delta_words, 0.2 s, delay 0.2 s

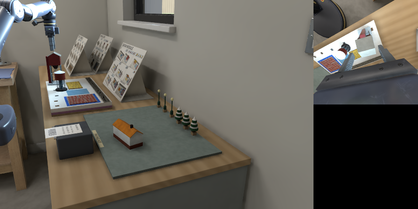R -602 200 1550, 1 100 0, -26 0 97, 75. Base. Camera 452, 0 33 94, 100 -1 0

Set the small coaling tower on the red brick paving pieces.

R right 1 down 12 away 1 tipaway 0 close 4
